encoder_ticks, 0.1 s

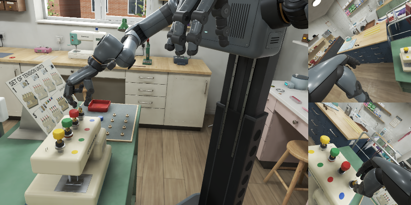R joints 26 52 -48 111 16 -78 79, 576 -225 254, 1 0 -100, 93 -37 1, 22, tips 17 28 124, 25 67 124, 6 66 125, -13 40 67. L joints 37 67 -12 127 61 -95 48, 549 258 541, 0 0 -100, -100 0 0, 96, tips 17 13 122, 29 -106 123, 6 -107 125, -18 -107 121. Torso joints 865. Camera 858 515 597, -59 -70 -40, -78 62 6
2340,2642,1504,3313,2235,1162,2952,22,17,28,124,25,67,124,6,66,125,-13,40,67,2464,2813,1907,3489,2740,967,2594,96,17,13,122,29,-106,123,6,-107,125,-18,-107,121,865

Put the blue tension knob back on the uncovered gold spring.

2327,2690,1548,3377,2276,1133,2937,29,17,22,124,26,71,124,6,71,125,-13,40,67,2464,2813,1907,3490,2740,966,2595,96,17,13,122,29,-106,123,6,-107,125,-18,-107,121,866
